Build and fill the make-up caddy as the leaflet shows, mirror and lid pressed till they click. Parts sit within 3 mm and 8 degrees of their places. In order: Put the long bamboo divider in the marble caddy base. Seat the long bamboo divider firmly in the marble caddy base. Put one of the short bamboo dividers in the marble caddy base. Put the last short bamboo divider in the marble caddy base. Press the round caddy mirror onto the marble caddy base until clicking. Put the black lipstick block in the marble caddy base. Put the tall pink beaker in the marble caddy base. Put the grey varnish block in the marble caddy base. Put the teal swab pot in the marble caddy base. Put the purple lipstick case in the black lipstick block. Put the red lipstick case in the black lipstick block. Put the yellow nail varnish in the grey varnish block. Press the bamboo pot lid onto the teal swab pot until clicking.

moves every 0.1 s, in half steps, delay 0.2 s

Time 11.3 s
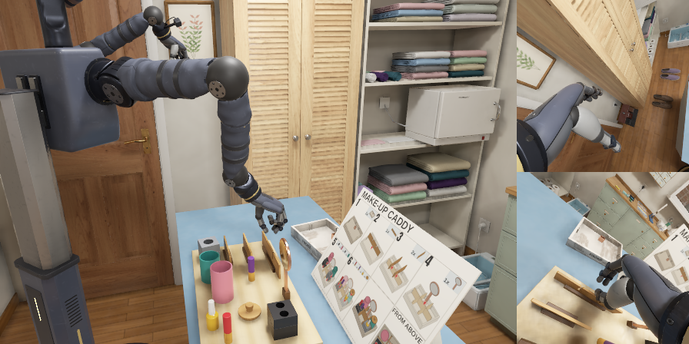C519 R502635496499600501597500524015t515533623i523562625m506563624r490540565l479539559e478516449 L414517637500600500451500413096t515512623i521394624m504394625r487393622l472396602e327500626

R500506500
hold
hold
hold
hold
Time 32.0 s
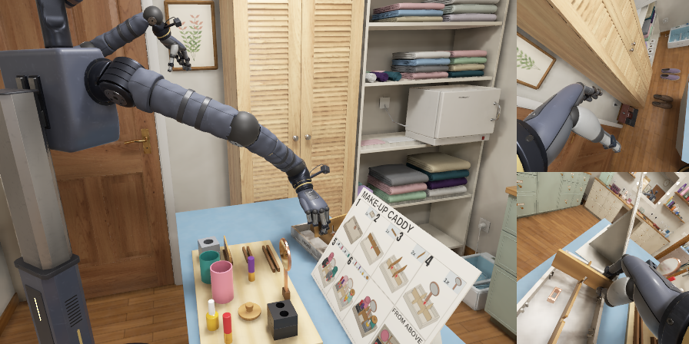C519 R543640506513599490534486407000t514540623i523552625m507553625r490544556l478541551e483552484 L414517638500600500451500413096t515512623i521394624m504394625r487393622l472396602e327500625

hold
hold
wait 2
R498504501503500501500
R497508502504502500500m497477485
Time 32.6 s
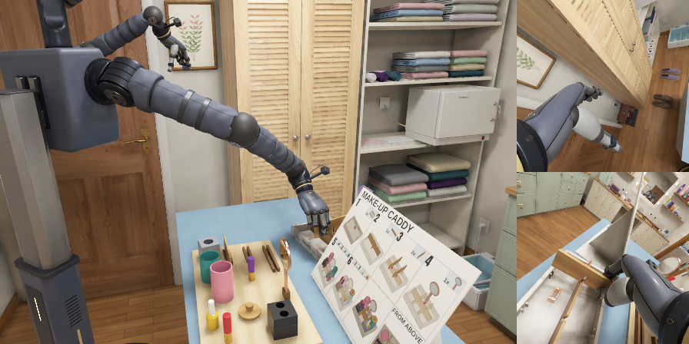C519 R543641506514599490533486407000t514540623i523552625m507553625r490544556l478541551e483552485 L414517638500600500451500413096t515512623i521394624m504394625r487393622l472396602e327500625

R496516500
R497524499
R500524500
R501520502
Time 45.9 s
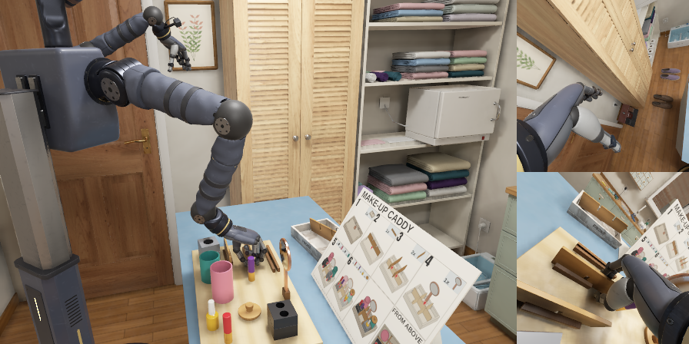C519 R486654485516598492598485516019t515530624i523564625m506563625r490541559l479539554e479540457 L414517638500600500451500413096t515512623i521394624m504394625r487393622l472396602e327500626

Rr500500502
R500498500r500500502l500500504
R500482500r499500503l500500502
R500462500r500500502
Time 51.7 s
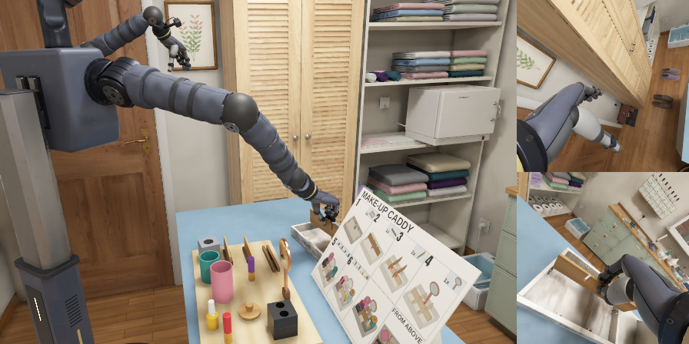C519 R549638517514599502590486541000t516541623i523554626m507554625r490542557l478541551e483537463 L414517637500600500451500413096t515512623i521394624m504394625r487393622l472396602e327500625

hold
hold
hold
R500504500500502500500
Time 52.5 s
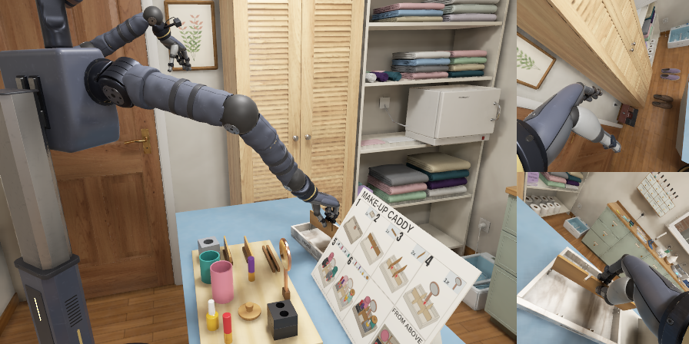C519 R549640517514599502591487538000t516541623i524554626m507554625r490542556l478542551e483539464 L414517638500600500451500413096t515512623i521394624m504394625r487393622l472396602e327500625

R499506503
R499504503503500501500
R498506501
R499510498504500502500
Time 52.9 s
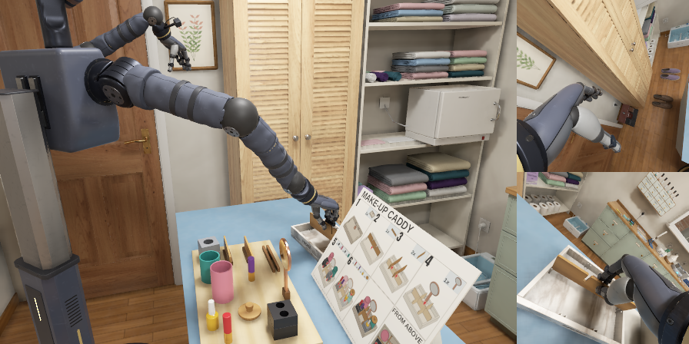C519 R549642517514599502592487538000t516541623i524554626m507554625r490543556l478542551e483540465 L414517638500600500451500413096t515512623i521394624m504394625r487393622l472396602e327500625

R499512498506500501500
R500516500
R500518500503500501500
R502518499
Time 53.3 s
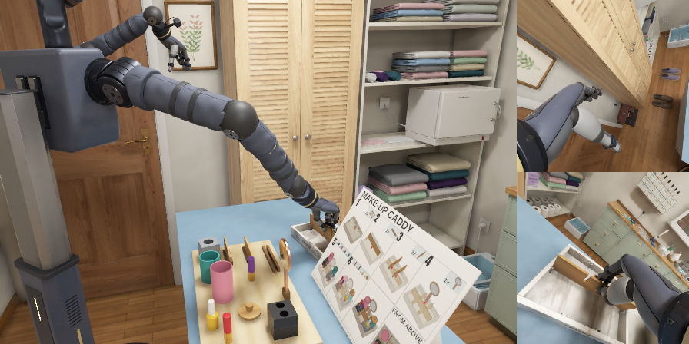C519 R549645517513599505592486538000t516541623i524554626m507554625r490543556l478542551e482543465 L414517638500600500451500413096t515512623i521394624m504394625r487393622l472396602e327500625

R501516497503500501500
R499510498
hold
hold
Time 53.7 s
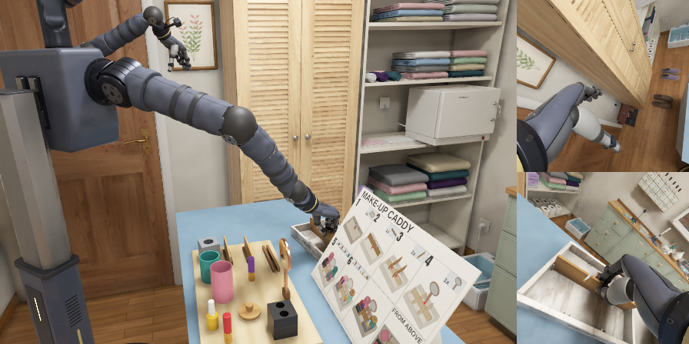C519 R549648517512599507592486537000t516541623i524554626m507554625r490543556l478542551e481546466 L414517638500600500451500413096t515512623i521394624m504394625r487393622l472396602e327500625

Rt501524489i497487494m498487493
Rt500499500i500499500m500499500
Rt500499500i500501500m501501500
Rt501498500i500503500m501503500
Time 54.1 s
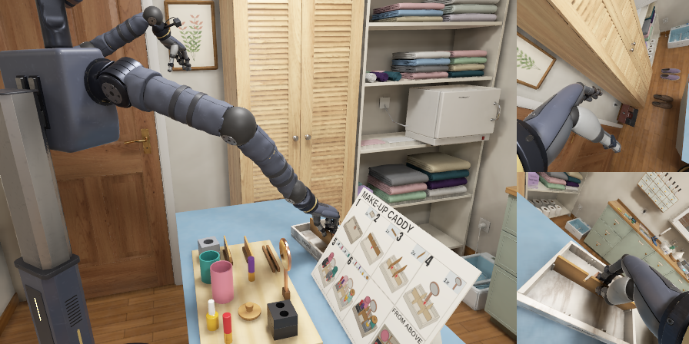C519 R549648517512599507592486537000t515540624i525554626m505554625r490543556l478542551e481546466 L414517638500600500451500413096t515512623i521394624m504394625r487393622l472396602e327500625

Rt500497499i500504499m501504499
Rt500493500i500508499m500508499r500499502l500499501
Rt500492501i499507500r500500504l501497503
Rt500495501m500504500r500499504l500499504
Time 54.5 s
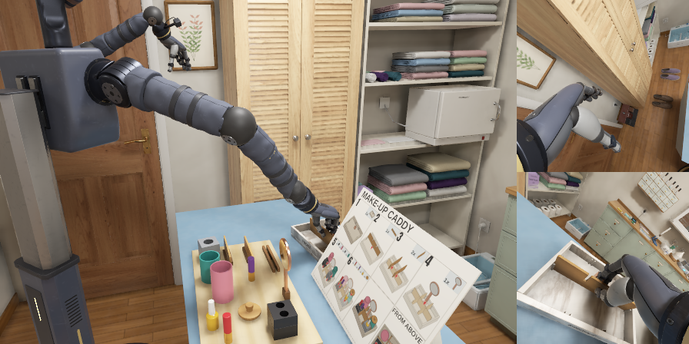C519 R549648516512599507592486537008t515536623i525559625m507559625r490543556l478542551e481546466 L414517638500600500451500413096t515512623i521394624m504394625r487393622l472396602e327500625

Rr500498506l500499503
Rm499500501r500498505l500499506
Rr500500503
Rr500500502
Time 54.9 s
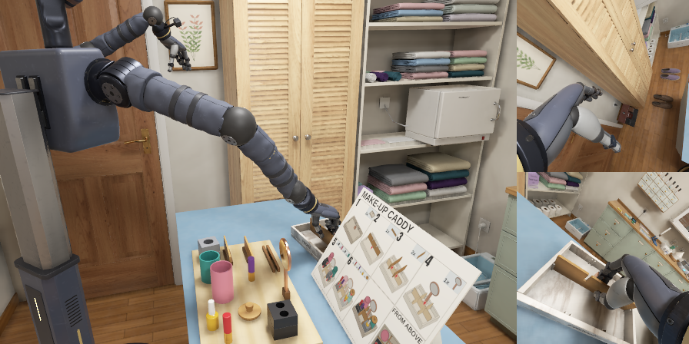C519 R549648517512599507592486537018t515531624i524564626m507563625r490541563l478540556e481546466 L414517638500600500451500413096t515512623i521394624m504394625r487393622l472396602e327500625

R500496500r500500502
R500480500
R496464498t500498500i500502500m500502500
R479452489498502501500
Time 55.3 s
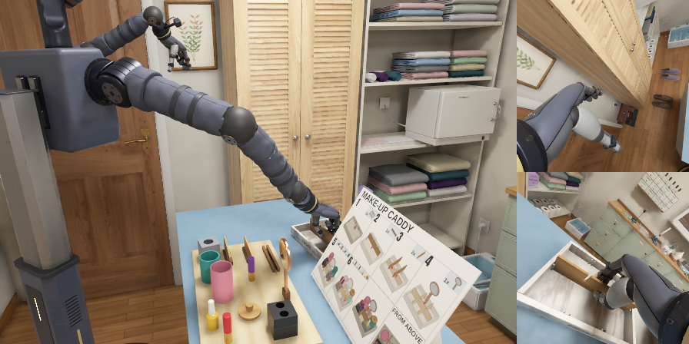C519 R549647517512599507592486537018t515531624i524564626m506563626r490541565l478539559e482544465 L414517638500600500451500413096t515512623i521394624m504394625r487393622l472396602e327500625

R455452477498504504500t500498500i500501500
R426468461499506506500
R404488452499506506500
R393496447497508507500
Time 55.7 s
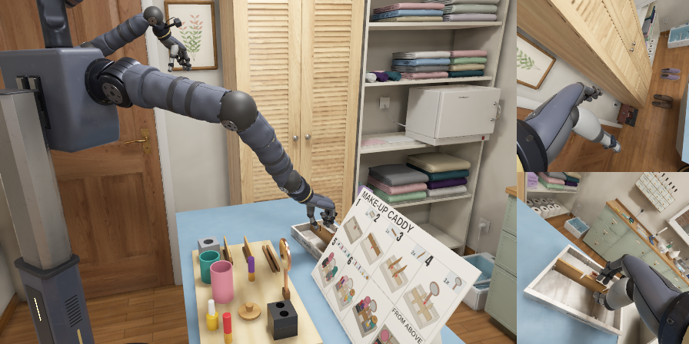C519 R540638512511599505593488535022t515529624i524565626m506565626r490541566l478539559e482532457 L414517638500600500451500413096t515512623i521394624m504394625r487393622l472396602e327500625

R391496446496508509500
R392496448498508508500
R392496448497508507500
R392494448497508507500
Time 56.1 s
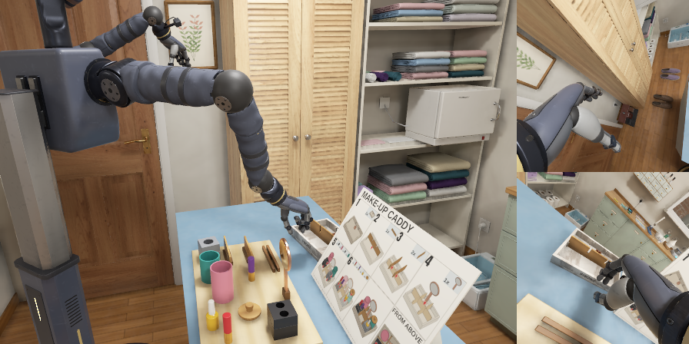C519 R519637501507600503595493530022t515529624i524565626m506565626r490541566l478539559e480523453 L414517638500600500451500413096t515512623i521394624m504394625r487393622l472396602e327500625

R394494448498508508500
R405496454497506507500
R420500463497506507500
R449512475
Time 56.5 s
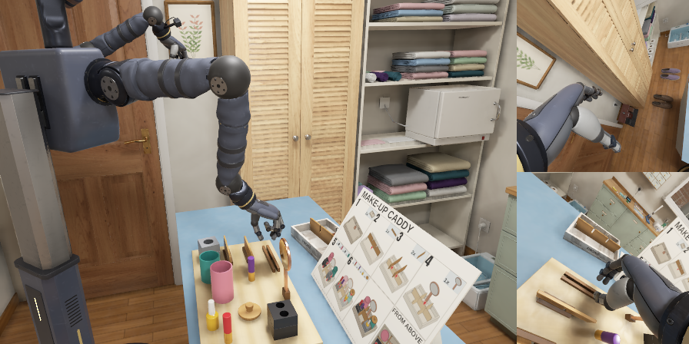C519 R496635490502600501597497524022t515529624i524565626m506565626r490541566l478539559e479516451 L414517638500600500451500413096t515512623i521394624m504394625r487393622l472396602e327500625

R475522487
R492518495
R497506499
hold
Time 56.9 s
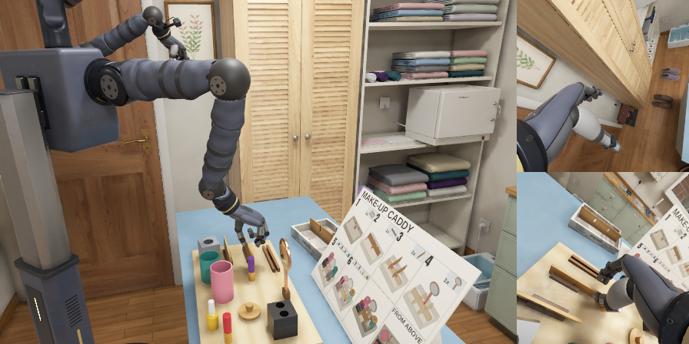C519 R487638485500600500598500522022t515529624i524565626m506565626r490541566l478539559e479518451 L414517638500600500451500413096t515512623i521394624m504394625r487393622l472396602e327500625

hold
hold
R500500500
hold
hold
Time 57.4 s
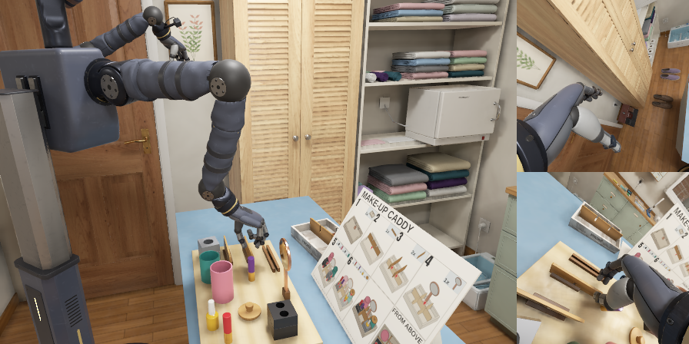C519 R486638485500600500598500522022t515529624i524565626m506565626r490541566l478539559e479518451 L414517638500600500451500413096t515512623i521394624m504394625r487393622l472396602e327500625

hold
hold
R500514500
R503528501
R503534501
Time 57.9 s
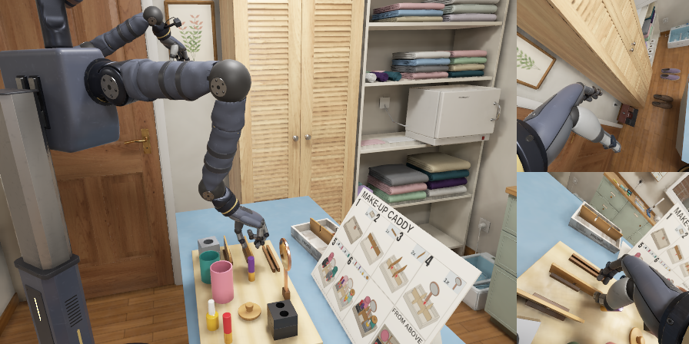C519 R486639485500600500598500522022t515529624i524565626m506565626r490541566l478539559e479519451 L414517638500600500451500413096t515512623i521394624m504394625r487393622l472396602e327500625

R500536500t500504500i500495500m500495500
R499532498t500505500i500494500m500494500
R500524500t500505500i500494500
R498514501t500504500i500494500m500494500
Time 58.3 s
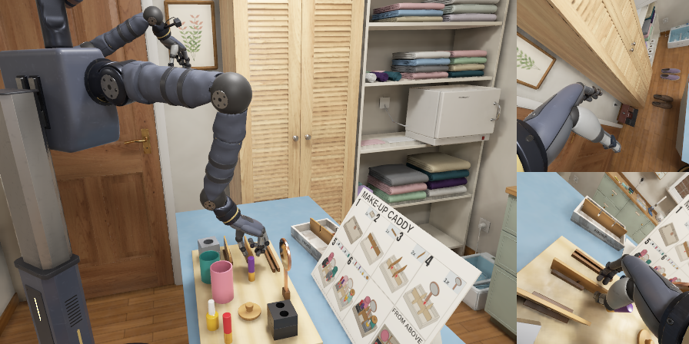C519 R487647485500600500598500522016t515531624i524562626m506562626r490541566l478539559e480526452 L414517638500600500451500413096t515512623i521394624m504394625r487393622l472396602e327500625

R498504501t500504500i500494500m500494500
Rt500504500i500494500m500494500
Rt500504500i500494499m500494499
hold
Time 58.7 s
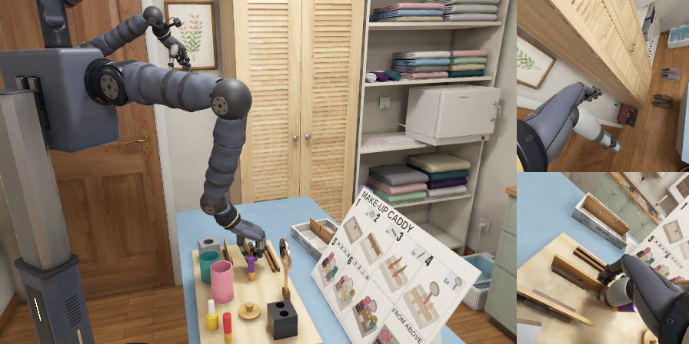C519 R487649485500600500598500522005t515535624i524556626m506556626r490541566l478539559e479528452 L414517638500600500451500413096t515512623i521394624m504394625r487393622l472396602e327500625

Rt502519493i498491496m500492495r500500499l501500499
Rt505537481i495483492m499484490r500500497l501500497
Rt508548468i493476487m498478485
R500498500t507546469r500500497
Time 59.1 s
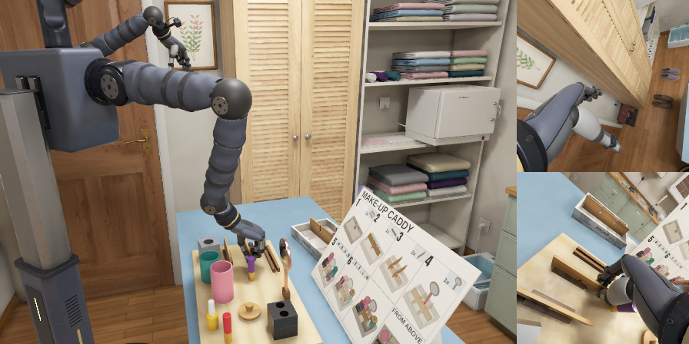C519 R487649485500600500598500522000t516538624i525552625m506552625r490541565l479539558e479528452 L414517638500600500451500413096t515512623i521394624m504394625r487393622l472396602e327500625

R500484500t507546469i491475487m498477485r500500497l501501497
R500470500i492474486
R498466501r499500497
R497468499i493474485r499500497l500500498
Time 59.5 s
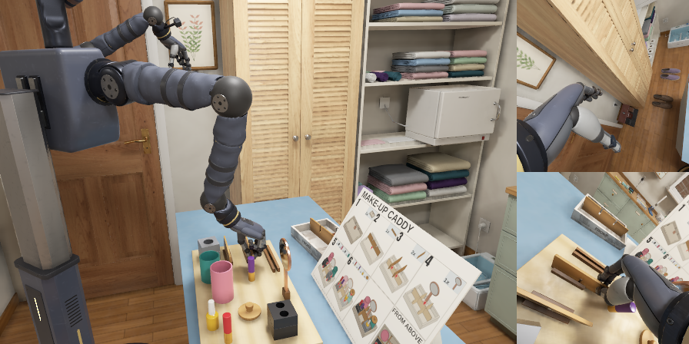C519 R487645485500600500598500522000t515539624i524553626m506552625r491541561l479540555e479525452 L414517638500600500451500413096t515512623i521394624m504394625r487393622l472396602e327500625

R500480500
R500494500
Rm497477485r500501498l500501499
hold
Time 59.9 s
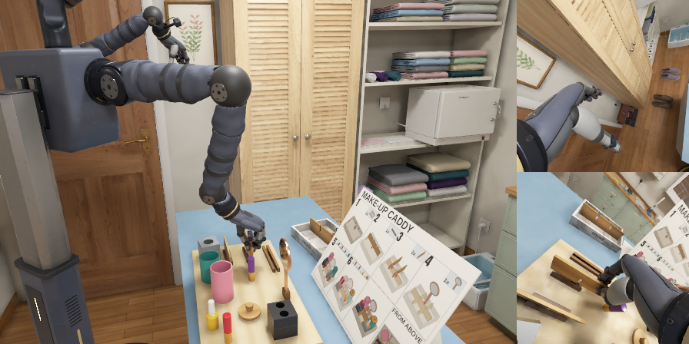C519 R487641485500600500598500522000t515539624i524552626m507552625r490540558l479540553e479521451 L414517638500600500451500413096t515512623i521394624m504394625r487393622l472396602e327500625

hold
Rr500501499l500501499
R500496500
R506484501500506500500
R512474504501514497500r500501499
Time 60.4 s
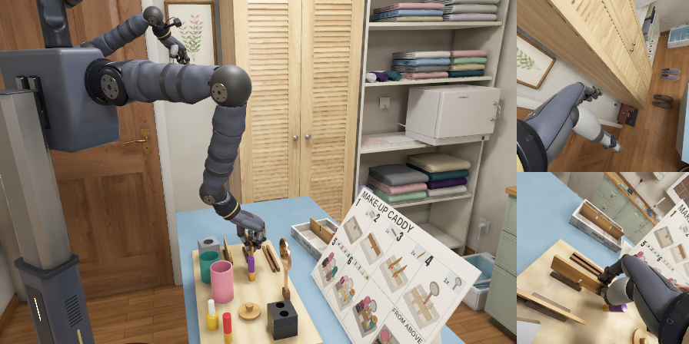C519 R487641485500600500598500522000t515539624i524552626m506552625r490542557l478541552e479521451 L414517638500600500451500413096t515512623i521394624m504394625r487393622l472396602e327500625

R525474510502530496500
R536480513502546496500
R542484514502554496500
R543488516502554496500
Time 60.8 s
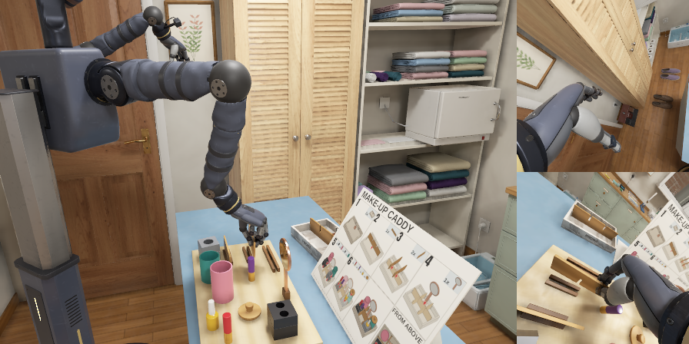C519 R491636486502600501600498506000t515539624i524552626m506552625r490543556l478542551e479518451 L414517638500600500451500413096t515512623i521394624m504394625r487393622l472396602e327500625

R544488517504554495500
R544488517503556493500
R546486516501556494500
R548488517502554496500
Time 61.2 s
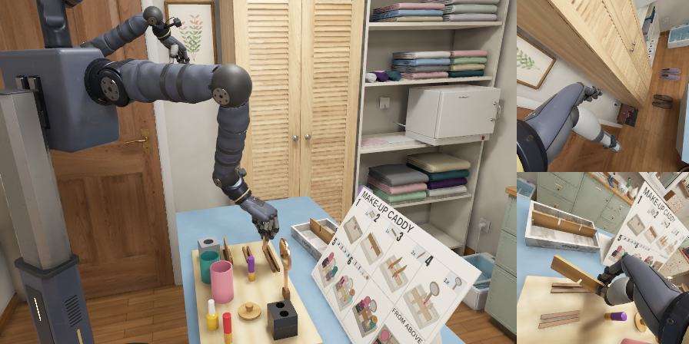C519 R501634490506600502593495465000t515539624i524552626m506552625r490543556l478542551e480522452 L414517638500600500451500413096t515512623i521394624m504394625r487393622l472396602e327500625

R557488519502550496500
R566488522501546494500
R585488530501544494500e511534533
R602488535502542496500
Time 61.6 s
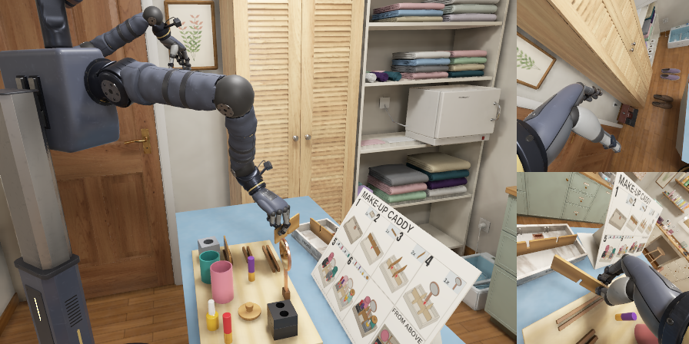C519 R512631494510600501572493431000t515539624i524552626m506552625r490543556l478542551e481529456 L414517638500600500451500413096t515512623i521394624m504394625r487393622l472396602e327500625

R606488537502540496500
R592494530502536496500
R569508523502526496500
R543522513501516497500
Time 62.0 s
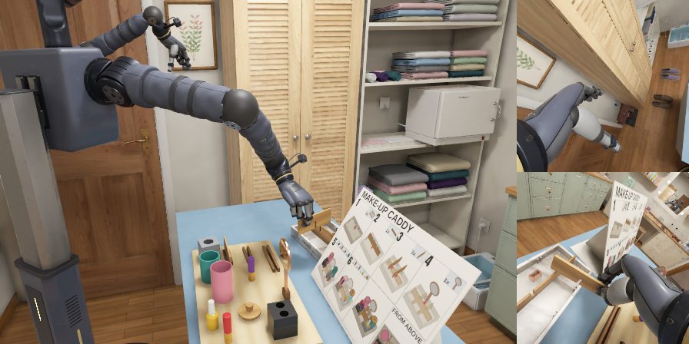C519 R534629501512599499547493412000t515539624i524552626m506552625r490543556l478542551e484539467 L414517638500600500451500413096t515512623i521394624m504394625r487393622l472396602e327500626

R522530505
R510532501499502498500
R502520499
hold
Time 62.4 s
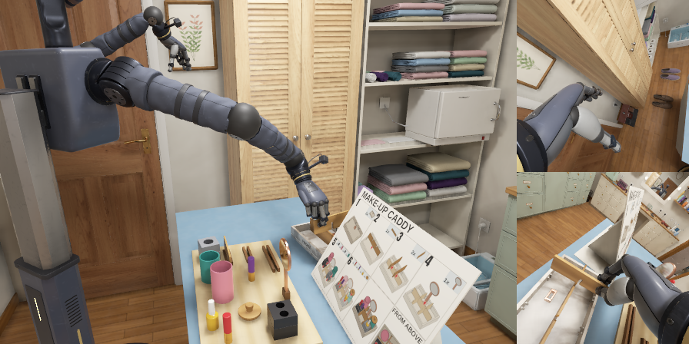C519 R542633504513599498537493407000t515539624i524552626m506552625r490543556l478542551e484545474 L414517638500600500451500413096t515512623i521394624m504394625r487393622l472396602e327500626

R499500498
hold
hold
hold
hold
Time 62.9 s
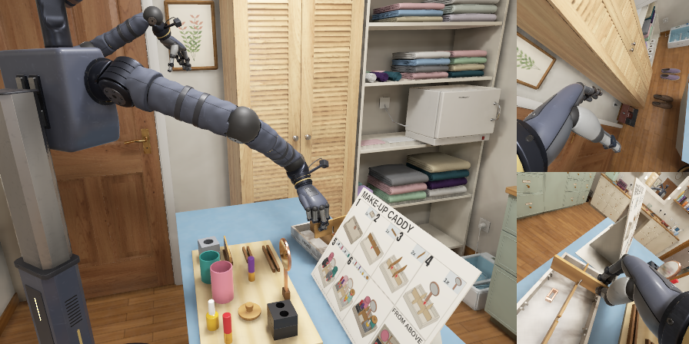C519 R542635504513599498537493407000t515539624i524552626m506552625r490543556l478542551e484547476 L414517638500600500451500413096t515512623i521394624m504394625r487393622l472396602e327500626

R500506500
R500514500
R500522500
R498526501
R500524500499500498500
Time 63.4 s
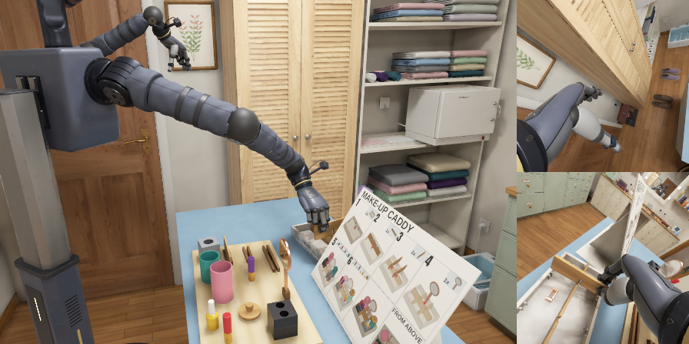C519 R542637504513599498537493407000t515539624i524552626m506552625r490543556l478542551e483548476 L414517638500600500451500413096t515512623i521394624m504394625r487393622l472396602e327500626

R500518500
R497512499
R496508498
R499506498499500503500
